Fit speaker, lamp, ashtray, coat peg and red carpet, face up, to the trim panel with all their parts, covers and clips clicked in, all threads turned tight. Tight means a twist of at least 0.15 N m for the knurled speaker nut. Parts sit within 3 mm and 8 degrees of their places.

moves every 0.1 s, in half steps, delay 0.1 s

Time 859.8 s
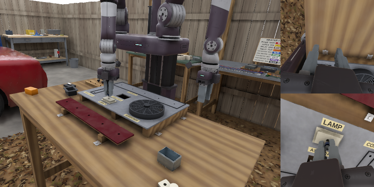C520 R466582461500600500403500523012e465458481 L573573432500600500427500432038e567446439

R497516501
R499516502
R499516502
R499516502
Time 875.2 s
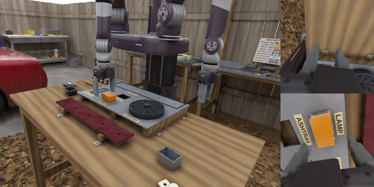C520 R455582469500600500430500429090e457456484 L573573432500600500427500432038e567446439

R414504569500508500500e430502546 Le502500494
R414504569500508500500e431506559 Le500500496
R415504568500508500500e436506565 Le501500496
R415504568500506500500e436508563 Le499500497
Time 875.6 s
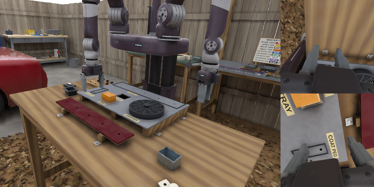C520 R437583483500600499426500433090e442457495 L572573432500600500427500432038e567446439

R413504569500506500500
R413504569502508501500
R413506569502508501500
R413506569500508500500
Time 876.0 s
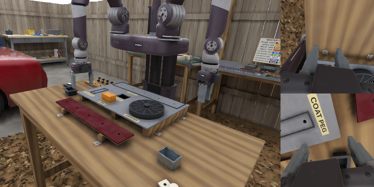C520 R419584497500600500422500437090e427458506 L573573432500600500427500432038e567446439

R413506569500508500500
R416512566499506502500
R424520560499506502500
R449528542
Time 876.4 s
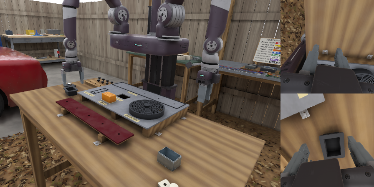C520 R402587510501600499419500441090e415461518 L572573432500600500427500432038e567446439

R471532523502502501500
R487522510
hold
hold
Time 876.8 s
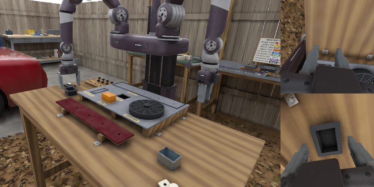C520 R398591513501600500419501441090e412466520 L572573432500600500427500432038e567446439

hold
hold
hold
R500508500
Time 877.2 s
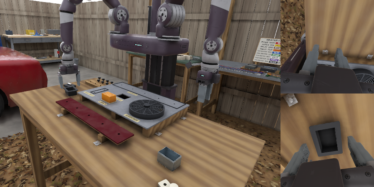C520 R398591513500600500419500441090e412466520 L572573432500600500427500432038e567446439

R501516498
R502518501
R500514500
R501508503
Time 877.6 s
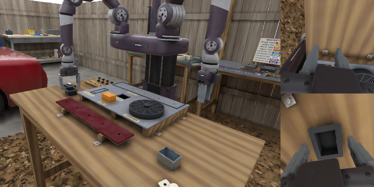C520 R398595512500600500419500441090e411469519 L572573432500600500427500432038e567446439

hold
hold
R500500500
R500500500499502502460
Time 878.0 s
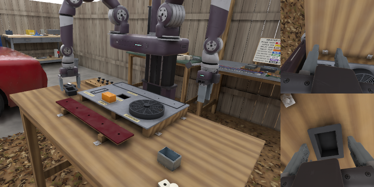C520 R399595512500600500419500441090e411470519 L572573432500600500427500432038e567446439

R500498500499502502460
R499498502500500500460
R499498502500500500490
R499496502500500500490
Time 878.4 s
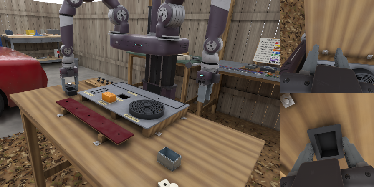C520 R398595512500600500419500442067e411469519 L572573432500600500427500432038e567446439

R502478501500500500490
R504454501
R513432494
R527422485500498500500
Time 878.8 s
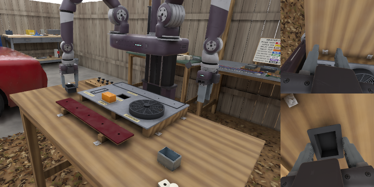C520 R399587512499600500418499442067e414461519 L572573432500600500427500432038e567446439

R553436469501496498500
R575462457501494498500
R586482450501492498500
R591492450
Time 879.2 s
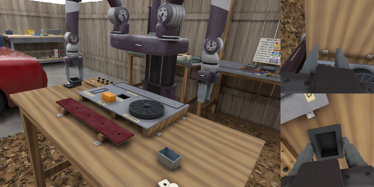C520 R413577504499600501421500439067e425452513 L573573432500600500427500432038e567446439

R593496451498494499500
R596498454498492499500
R596496458501492498500
R597496461501494498500
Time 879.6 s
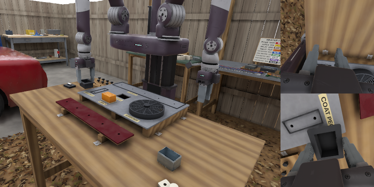C520 R433577494500600500424500435067e438450502 L572573432500600500427500432038e567446439

R596496463500494500500
R596496465500494500500
R598494465500494500500
R597492467500494500500
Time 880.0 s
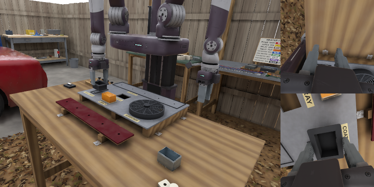C520 R454576487499600500427500432067e455449492 L573573432500600500427500432038e567446439

R599492468501494498500
R598494470499492497500
R595500473499492497500
R586508478
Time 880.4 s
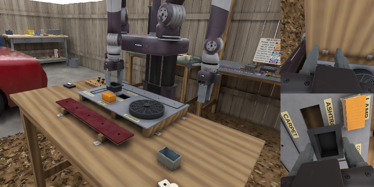C520 R474576481499600500430499428067e473449488 L573573432500600500427500432038e567446439

R559522487501498498500
R531530493
R510520497
R502506501498498499500
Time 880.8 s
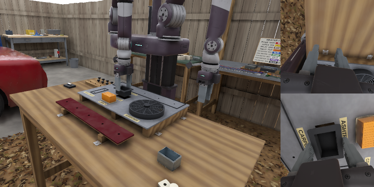C520 R482581479500600500431500428067e480454487 L573573432500600500427500432038e567446439

hold
R499500502500500500500
hold
hold
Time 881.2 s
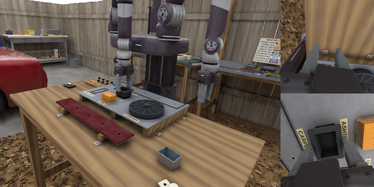C520 R482581479500600500431500427067e480454487 L573573432500600500427500432038e567446439

R499504502
R499508504
R499512504
R499514502
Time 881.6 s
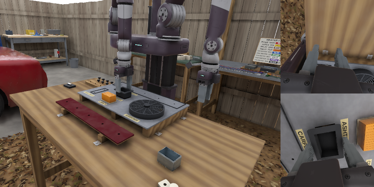C520 R482582479500600500431500427067e480456487 L573573432500600500427500432038e567446439

R499518502
R498518499
R497520501
R499520502
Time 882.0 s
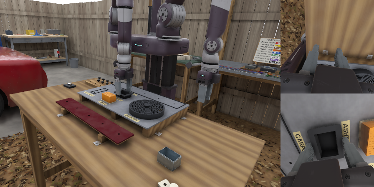C520 R482587479500600500431500427067e480460487 L573573432500600500427500432038e567446439

R499520502
R499520502
R499520502
R499520502
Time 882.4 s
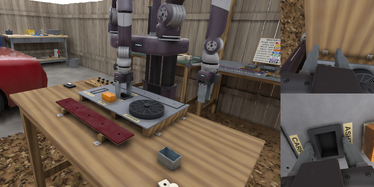C520 R482590479500600500431500428067e480463487 L573573432500600500427500432038e567446439

R499520502
hold
hold
hold
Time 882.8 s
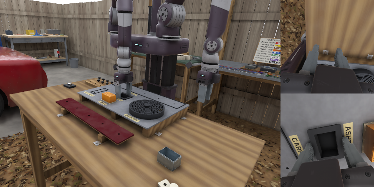C520 R482590479500600500431500427067e480464487 L573573432500600500427500432038e567446439

hold
R499514502
R499508502
R499502502
R499496502
R499494502
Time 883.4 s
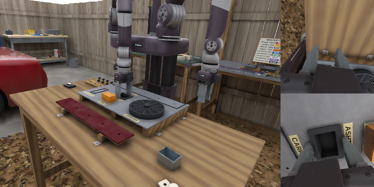C520 R482590479500600500431500427067e480464487 L573573432500600500427500432038e567446439

hold
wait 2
R499494502500500500513 L499500502500500500528
hold
hold
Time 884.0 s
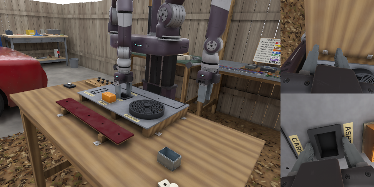C520 R482590479500600499431499427080e480463487 L573573432500600500427500432056e567446439

hold
R499498502 L496498499
R497478501 L483502483
R490456503 L470508462
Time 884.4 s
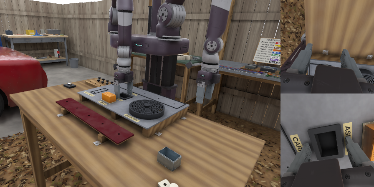C520 R483589479500600500431500427080e480461487 L572573431500600500427500432066e566446437

R468440509 L454514437499500504500
R442438516500498500500 L441516421496500509500
R417456525500496500500 L433516413496500511500
R401478534 L432514411496500509500
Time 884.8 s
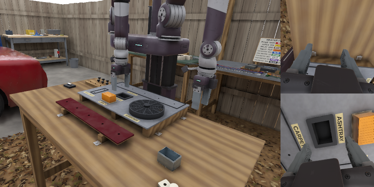C520 R476578480500600500432499427080e475451489 L564576420497600500427498432066e560450431

R393490542502496501500e411490523 L433516409
R395492547500496500500e412492532 L435518408
R402492552500496500500e418492539 L437518408499500502500
R404492559500496500500e418492539 L435516408
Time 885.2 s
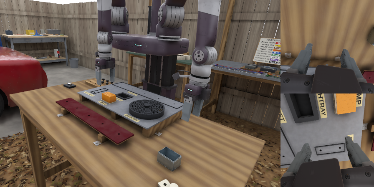C520 R452574488500600500434500425080e453447500 L549581399494600499427495432066e547457416

R406492564500496500500e420492544 L435516408499500502500
R407490566500496500500e424490556 L435518408499500502500
R410488570502496501500e434490569 L438518413
R411486572502496501500 L443520421500500500500
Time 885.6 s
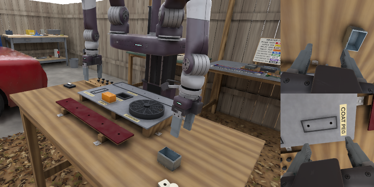C520 R433573501501600499437500423080e434445508 L535585379493600501427496432066e537466408

R417486575501496503500 L458522443499500497500
R426490572 L474522462498500495500
R446502556501498503500 L490514481497500492500
R464514537 L498504493497500490500
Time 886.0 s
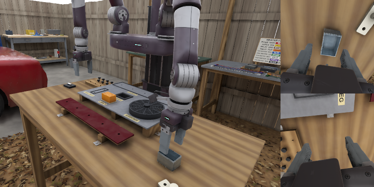C520 R417571515501600499439500421080e422444521 L528590368496600501427498432066e532474405

R481512520
hold
hold
hold
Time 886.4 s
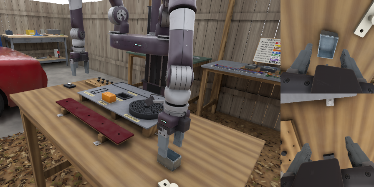C520 R414573518500600500439500421080e422446523 L528590368500600501427500432066e531474405

L501508503
L501518503
L501522503
L499520502
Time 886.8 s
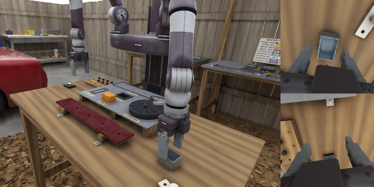C520 R414573518500600500439500421080e422446523 L528593368500600501427500432066e531477405

L499514502
hold
hold
hold
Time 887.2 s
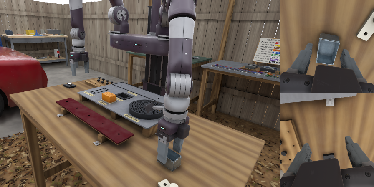C520 R414573518500600500439500421080e422446523 L528596368500600500427500432066e530479405

hold
hold
L500496504
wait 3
L499498502500500500460
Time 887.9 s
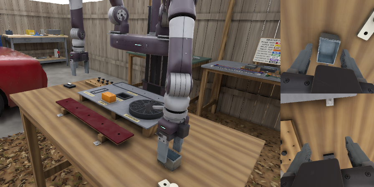C520 R414573518500600500439500421080e422446523 L528595368500600500427500432066e530479405

L499498502500500500460
L501498503500500500460
L501498503500500500460
L501498503500500500490
L499498502500500500490
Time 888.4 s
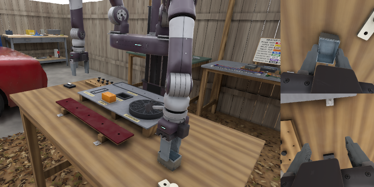C520 R414573518500600500439500421080e422446523 L528595368500600501427500432042e530479405

L499486502500500500490
L501462503
L500436506
L494414515
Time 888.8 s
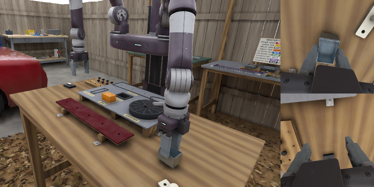C520 R414573518500600500439500421080e422446523 L528591368500600500427500432042e530476405

L483412532500498500500
L469424557
L458446578
L451470592
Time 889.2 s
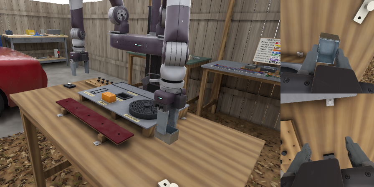C520 R414573518500600500439500421080e422446523 L522573378500600500428500431042e527455413

L448488600502498501500
L449492600
L452492599502498501500
L453494602
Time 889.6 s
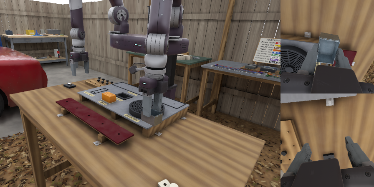C520 R414573518500600500439500421080e422446523 L511571398500600500429500430042e518448421

L454494605
L454494605500498500500
L457494603
L459494604502498501500e453490559
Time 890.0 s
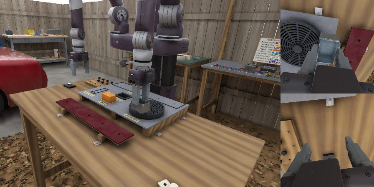C520 R414573518500600500439500421080e422446523 L501570420500600500429500429042e507444431

L462494606e452492563
L464494606500498500500e450492566
L465492604e450492573
L464492606502498501500e452494582
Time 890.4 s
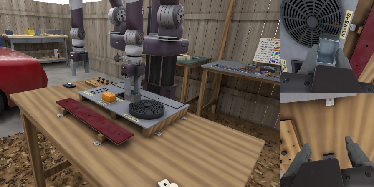C520 R413573518500600500439500421080e422446523 L494569441501600499430500428042e496442444

L464492608
L468494608
L473498607502498501500
L473502607
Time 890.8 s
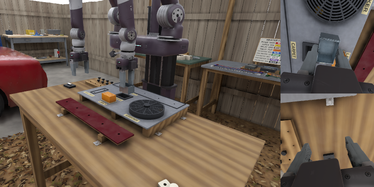C520 R413573518500600500439500421080e422446523 L486568463501600499431500428042e487441464

L475516596e462518586
L481538574503500503500
L492550548
L498548521
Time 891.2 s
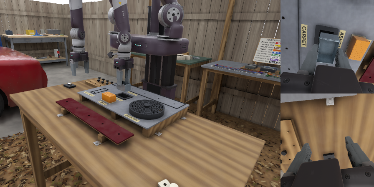C520 R413573519500600500439500421080e422446523 L482575479500600499431500427042e479448479

L502534505
L504516501
hold
hold
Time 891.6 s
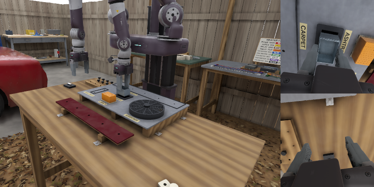C520 R413573518500600500439500421080e422446523 L482579480500600500431500427042e477452480

hold
L503500499
hold
L503504497
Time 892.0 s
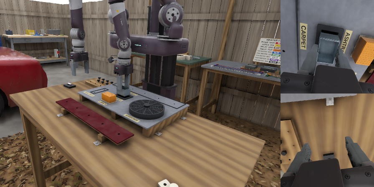C520 R413573518500600500439500421080e422446523 L482580480500600500431500427042e477453480

L505508498
L505510498
L503510499
hold
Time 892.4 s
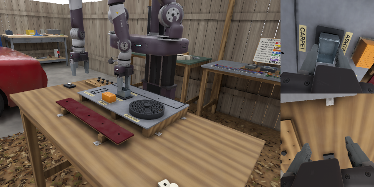C520 R413573518500600500439500421080e422446523 L482582479500600500431500427042e476455479

hold
hold
L502498501500498500500
L502500501
L502510501
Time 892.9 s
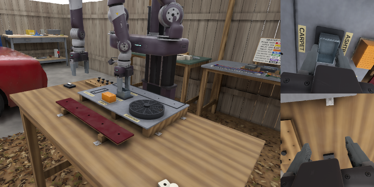C520 R413573518500600500439500421080e422446523 L482582479500600500432500427042e476455479

L502518501
L502522501
L502522501
L502518501
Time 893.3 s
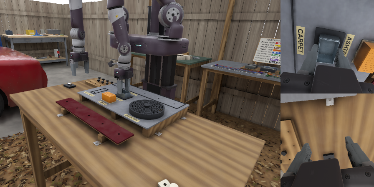C520 R413573518500600500439500421080e422446523 L482586479500600500432500427042e474460479

L502512501
hold
hold
R502498501500500500460 L502500501500500500513
